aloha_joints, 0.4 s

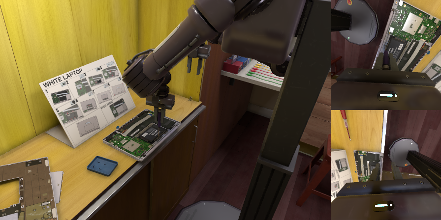R joints -21 5 -12 132 -1 -110 94, 322 -172 1047, 0 -1 -100, -99 -16 0, 32. L joints 39 17 -75 79 -73 -46 61, 369 25 878, 0 0 -100, 97 23 0, 15. Torso joints 936. Base. Camera -99 800 1501, 42 -73 -54, -85 -52 5
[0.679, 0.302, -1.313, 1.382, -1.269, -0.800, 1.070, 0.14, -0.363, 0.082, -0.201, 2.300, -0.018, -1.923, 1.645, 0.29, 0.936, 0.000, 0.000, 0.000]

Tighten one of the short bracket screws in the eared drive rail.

[0.586, 0.282, -1.182, 1.361, -1.286, -0.902, 1.526, 0.00, -0.362, 0.082, -0.201, 2.299, -0.018, -1.923, 1.644, 0.29, 0.936, 0.000, 0.000, 0.000]
